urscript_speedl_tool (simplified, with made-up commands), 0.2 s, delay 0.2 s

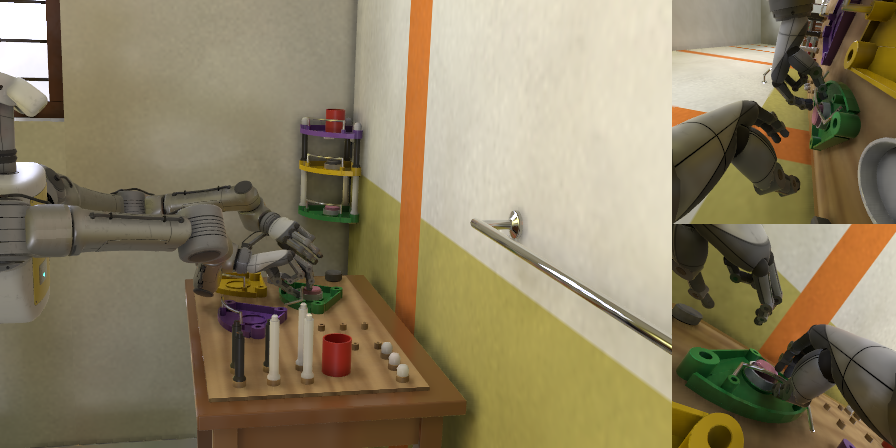R -63 617 2008, 64 77 1, 77 -64 2, 18, tips 16 33 135, 26 68 135, 6 68 135, -11 43 71. L -41 574 2134, 80 58 -16, -13 43 89, 64, tips 12 -11 134, 26 -91 136, 7 -90 136, -11 -43 72. Base. Camera 663, 1 22 98, 100 -3 0

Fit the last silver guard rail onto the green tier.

right: speedl(in_tool([0.000, 0.000, 0.000, 0.00, 0.00, 0.00]), a=5)
right: rq_move(233)
right: set_thumb([0.006, 0.031, 0.000])
right: set_index([-0.002, -0.025, 0.001])
right: set_middle([-0.004, -0.022, 0.000])
right: set_ring([0.000, 0.000, 0.000])
left: speedl(in_tool([0.000, 0.000, 0.000, 0.00, 0.00, 0.00]), a=5)
left: rq_move(98)
left: set_thumb([0.000, 0.000, 0.000])
left: set_index([0.000, 0.000, 0.000])
left: set_middle([0.000, 0.000, 0.000])
left: set_ring([0.000, 0.000, 0.000])
set_base([0.000, 0.000, 0.00])
